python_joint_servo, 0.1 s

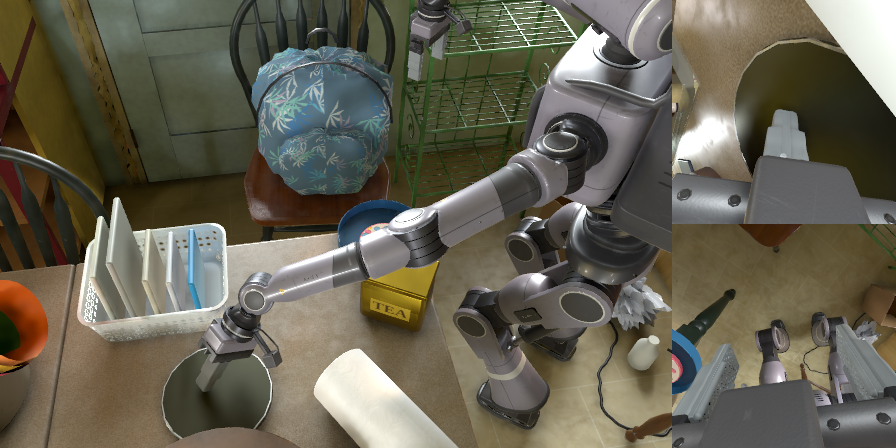R joints 102 0 -80 70 -82 103 -109, 448 26 991, 0 0 -100, 0 -100 0, 94. L joints 78 68 -114 30 84 -39 -34, 397 850 783, 16 64 -75, -17 -73 -66, 0. Torso joints 286. Camera -113 1125 1823, 40 -53 -75, -80 -60 -1
right.servo_j([1.779, 0.002, -1.398, 1.216, -1.431, 1.803, -1.894])
right.gripper.move(0.094)
left.servo_j([1.357, 1.184, -1.983, 0.518, 1.458, -0.673, -0.589])
left.gripper.move(0.000)
torso.move(0.286)

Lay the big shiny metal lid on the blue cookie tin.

right.servo_j([1.778, -0.002, -1.400, 1.209, -1.433, 1.802, -1.896])
left.servo_j([1.462, 1.223, -2.077, 0.661, 1.396, -0.824, -0.358])
